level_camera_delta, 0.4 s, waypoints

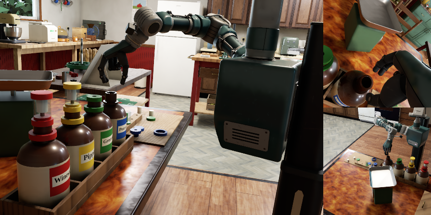R -147 176 988, 1 100 0, -96 1 27, 46, tips 15 16 124, 24 78 126, 7 77 125, -10 40 66, -22 39 60. Base. Camera 1202, 2 25 97, 100 -7 0

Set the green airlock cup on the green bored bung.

R516556660500537499500t500500500i500500500m500500501r500500500l500500500 B500500500
